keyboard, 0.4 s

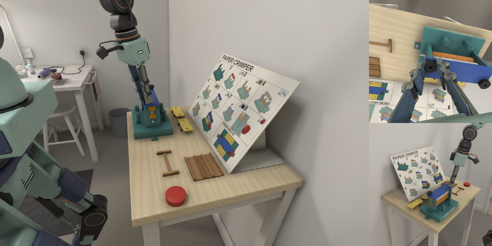R -129 240 615, 16 98 13, -67 1 74, 27. Base. Camera 399, 1 49 87, 100 -2 0

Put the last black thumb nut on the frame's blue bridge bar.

> w2 e39 x6
